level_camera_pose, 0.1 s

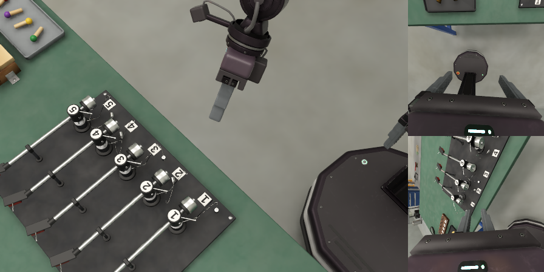R 10 655 368, -34 80 -49, 17 57 81, 24. L 310 593 228, 0 100 0, -61 0 79, 110. Camera 796, -2 90 43, 100 2 0
R503664342466580451517557581024 L577648307500600500439500579110

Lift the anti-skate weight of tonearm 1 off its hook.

R504667337462574444487555582024
